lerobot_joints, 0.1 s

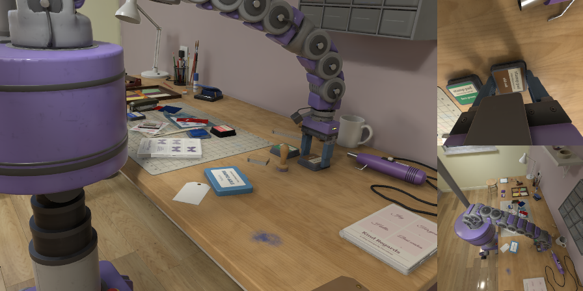R joints 21 33 2 5 1 21 -20, 656 -263 21, 0 0 -100, -7 -100 0, 67. Torso joints 181. Base. Camera -194 -835 434, 60 71 -37, 78 -62 5
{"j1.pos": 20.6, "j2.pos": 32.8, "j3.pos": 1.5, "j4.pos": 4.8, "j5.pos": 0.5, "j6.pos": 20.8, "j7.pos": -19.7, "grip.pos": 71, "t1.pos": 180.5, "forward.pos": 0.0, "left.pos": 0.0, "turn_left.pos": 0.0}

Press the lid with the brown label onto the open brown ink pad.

{"j1.pos": 20.5, "j2.pos": 32.4, "j3.pos": 1.6, "j4.pos": 5.2, "j5.pos": 0.4, "j6.pos": 20.6, "j7.pos": -19.7, "grip.pos": 62, "t1.pos": 180.6, "forward.pos": 0.0, "left.pos": 0.2, "turn_left.pos": 0.0}
